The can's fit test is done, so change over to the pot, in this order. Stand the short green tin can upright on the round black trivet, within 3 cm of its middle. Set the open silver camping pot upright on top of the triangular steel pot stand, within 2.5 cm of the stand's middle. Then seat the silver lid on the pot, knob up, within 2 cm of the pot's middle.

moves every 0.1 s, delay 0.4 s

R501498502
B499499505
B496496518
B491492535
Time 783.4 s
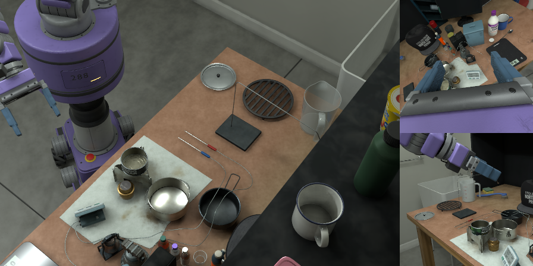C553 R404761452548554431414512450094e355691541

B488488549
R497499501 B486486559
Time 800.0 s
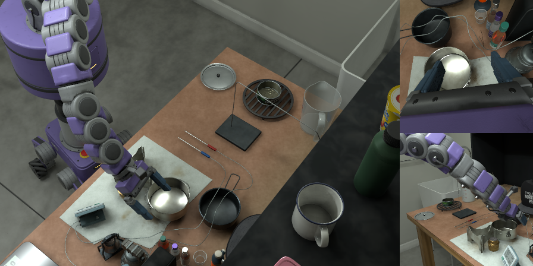C553 R475834437561572468453500412094e418745496

R501524499499500500460e512525501
R498519500499501500462
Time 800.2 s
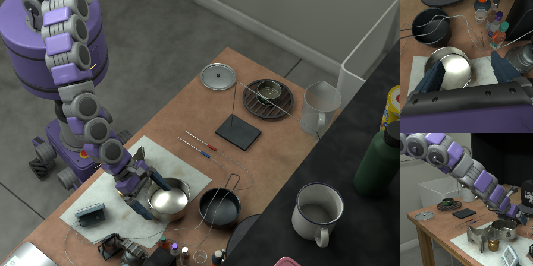C553 R475834436561572468453500412094e418745496

R499514501
R500506502500500500500
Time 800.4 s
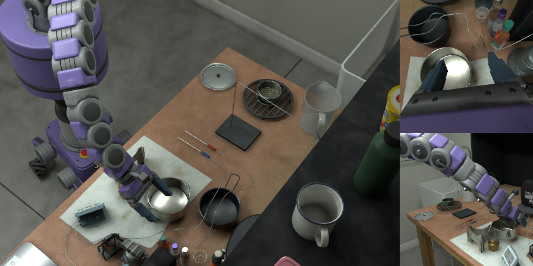C553 R477839436561573469454500411079e421749495

R500501502
hold
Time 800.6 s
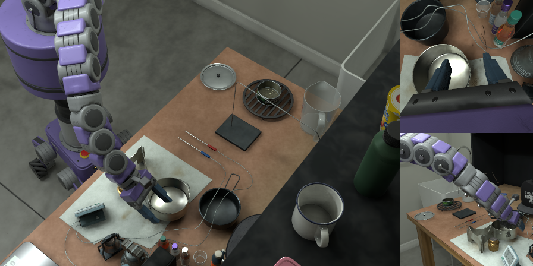C553 R477844435561572468454500411061e424754495

hold
R501499502500500500464
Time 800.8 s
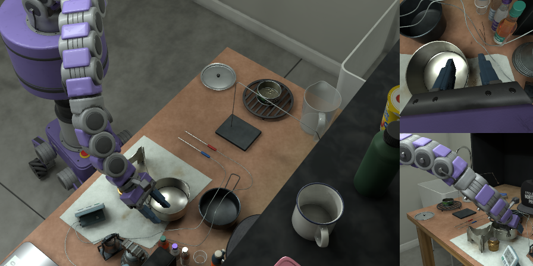C553 R477847435561572468454500411043e425758496

R502500502
hold
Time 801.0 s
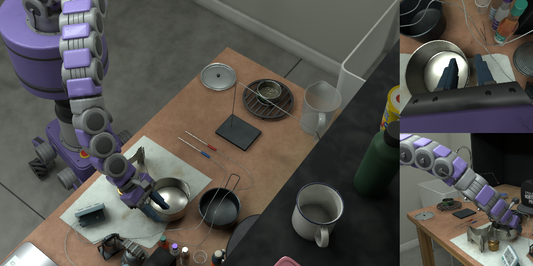C553 R477847435561572468454500411036e426758496

R500497501
R499487501
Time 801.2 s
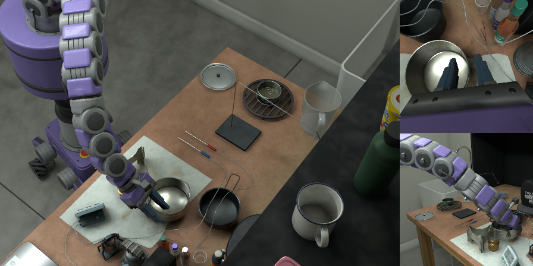C553 R477847435561572468454500411036e426758496

R499476501
R500462501
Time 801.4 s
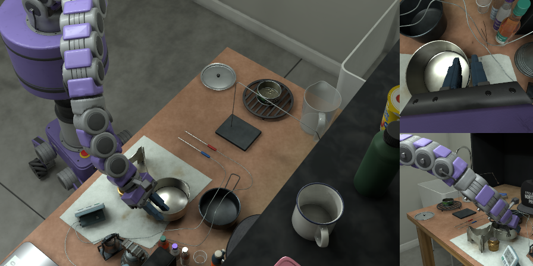C553 R478847436561572468454500411018e426758496

R499449500500501500500
R497443501500504500500
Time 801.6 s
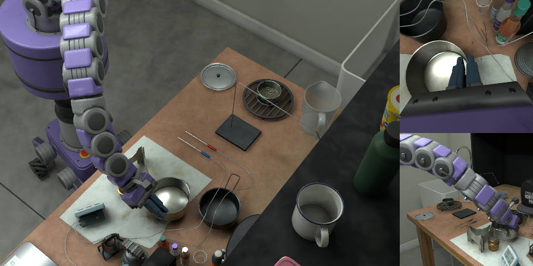C553 R478847436561572468454500411008e426758496

R493446503500507500500
R481460514501511499500
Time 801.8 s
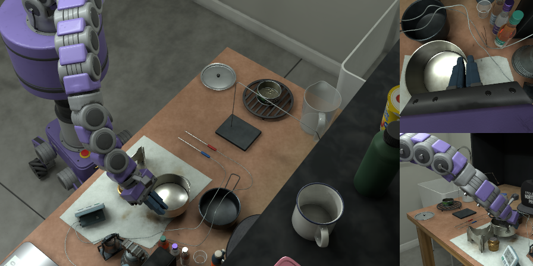C553 R478841436561572468454500411008e424754495

R469475524501515499500
R462488531501517500500
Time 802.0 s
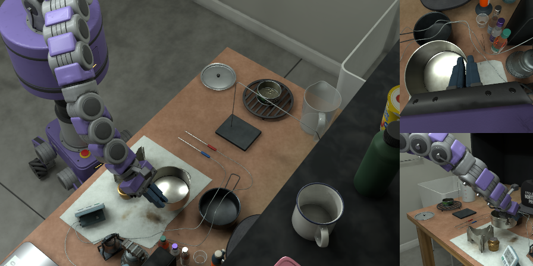C553 R478830436560572467453499412008e420744495

R459499535501517501500
R459504537501517501500
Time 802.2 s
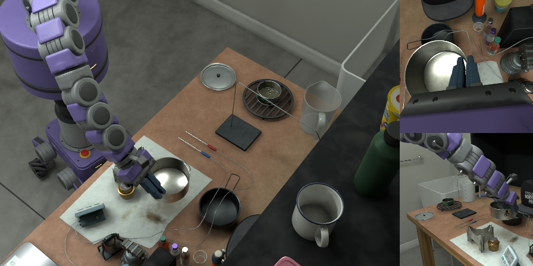C553 R476819437558572462447499415008e416733496

R459505536502517500500
R464509531502516500500
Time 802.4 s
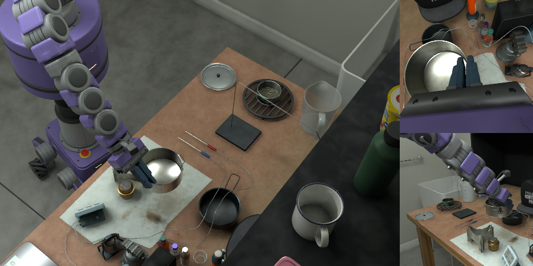C553 R468815443554572455437499423008e407727500

R471517526502514499500
R483518517502509499500
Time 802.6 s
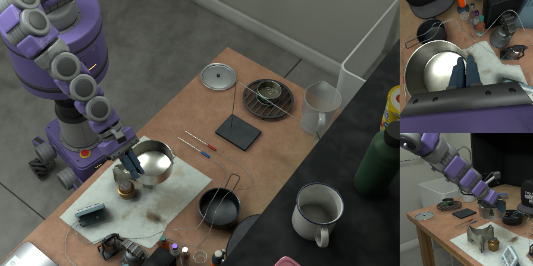C553 R459816451547572449427499432007e395728506

R492516508
R496509502e510496492
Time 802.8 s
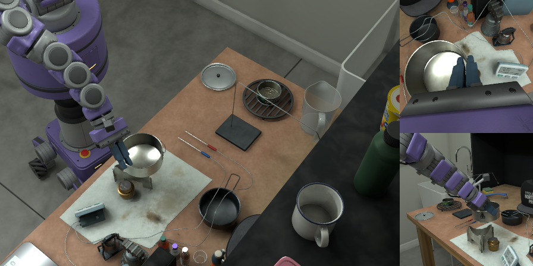C553 R451816459540571443419499441007e384732511

Re510494495
R500499502
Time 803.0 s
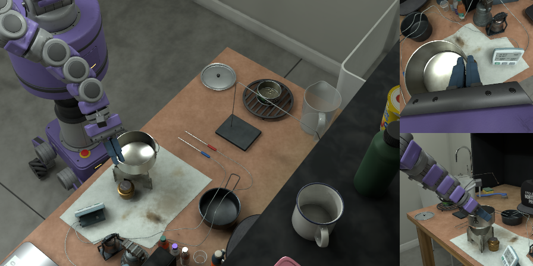C553 R445820464536572440414500449007e379736513

hold
hold
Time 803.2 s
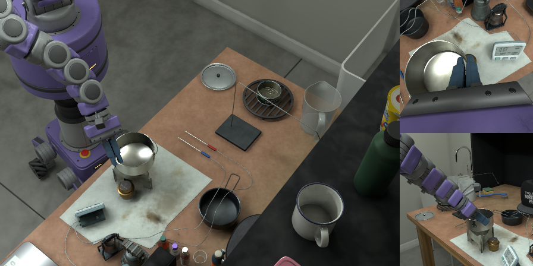C553 R444824464535572440413500450007e378739513

R500500501e504499497
R500501500e506499496
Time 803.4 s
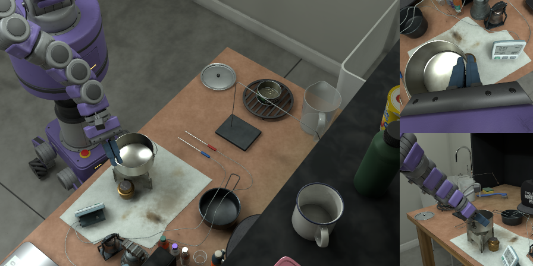C553 R444824465534572440413500450007e380737511

R500502500e507499496
R500503501e505501496
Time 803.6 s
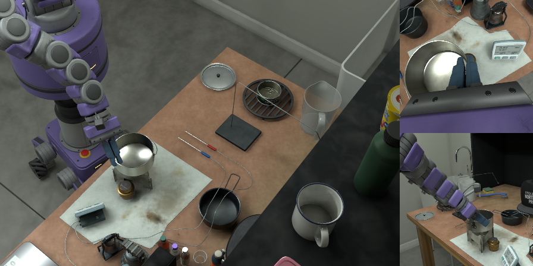C553 R444824465534572440413500450007e380737511

R500504502e506501496
R500504501
